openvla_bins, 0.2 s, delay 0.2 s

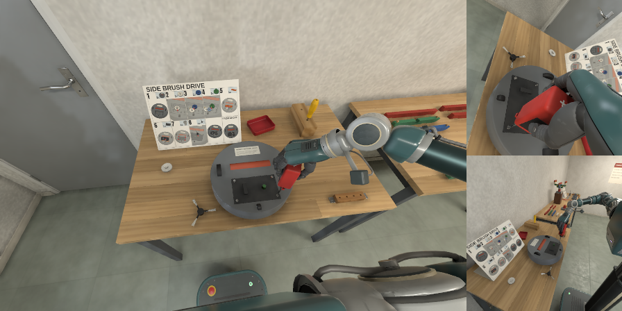R 167 54 530, -3 58 81, -97 -20 11, 35, tips 18 23 124, 21 74 126, 4 73 126, -12 59 120, -27 65 109. Base. Camera 1492, 0 -59 -81

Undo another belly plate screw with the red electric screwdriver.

128 125 125 128 128 128 53 128 125 129 128 130 128 128 129 128 128 129 128 128 128 128 128 128 128
